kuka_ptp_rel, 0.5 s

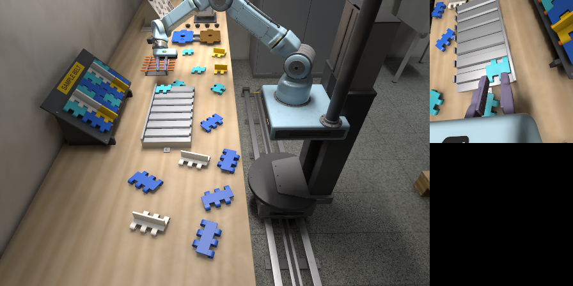R joints 24 53 8 73 17 94 27, 660 -57 122, 3 81 -59, 100 -4 0, 22. Torso joints 485. Base. Camera 417 1092 738, 0 -73 -68, -100 1 -1

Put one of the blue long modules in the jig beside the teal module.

PTP_REL {A1 -0.09, A2 -0.15, A3 -0.01, A4 0.14, A5 0.06, A6 -0.11, A7 0.10}
SET_base({forward 0.0, left 12.5, turn_left 0.01})
